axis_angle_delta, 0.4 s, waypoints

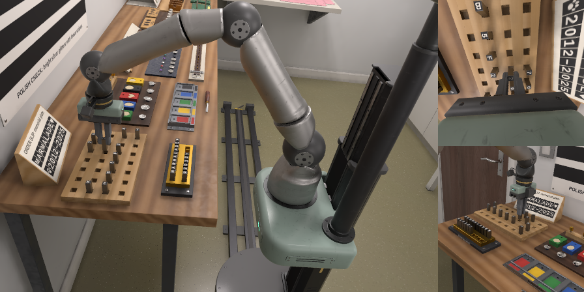R 598 -38 62, 0 0 -100, 100 0 0, 11. Base. Camera 351 772 687, -8 -79 -60, -99 1 11

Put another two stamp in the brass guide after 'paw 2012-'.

position: -3.8 0.2 4.1; gripper: 0.0
base: 0.0 0.0 0.0
